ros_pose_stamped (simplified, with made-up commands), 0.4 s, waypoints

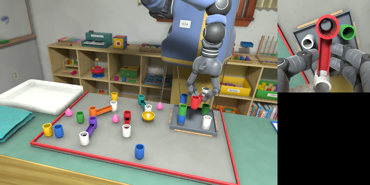R 554 146 162, 0 -2 -100, -20 -98 2, 18, tips 0 -20 176, 15 21 177, -15 20 178. Base. Camera 1354 229 548, -81 -38 -44, -44 90 3
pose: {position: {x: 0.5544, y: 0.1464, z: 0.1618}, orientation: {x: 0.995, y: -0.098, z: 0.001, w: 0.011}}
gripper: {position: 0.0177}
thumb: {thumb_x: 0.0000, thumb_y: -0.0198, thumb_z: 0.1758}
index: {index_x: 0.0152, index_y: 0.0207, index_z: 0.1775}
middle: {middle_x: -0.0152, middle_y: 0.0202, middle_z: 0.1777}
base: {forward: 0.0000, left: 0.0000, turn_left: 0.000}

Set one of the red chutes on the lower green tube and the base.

pose: {position: {x: 0.5080, y: 0.1771, z: 0.1417}, orientation: {x: 0.995, y: 0.099, z: 0.003, w: 0.013}}
gripper: {position: 0.0030}
thumb: {thumb_x: 0.0000, thumb_y: 0.0047, thumb_z: 0.1644}
index: {index_x: 0.0152, index_y: 0.0020, index_z: 0.1699}
middle: {middle_x: -0.0152, middle_y: 0.0005, middle_z: 0.1700}
base: {forward: 0.0000, left: -0.0001, turn_left: 0.000}
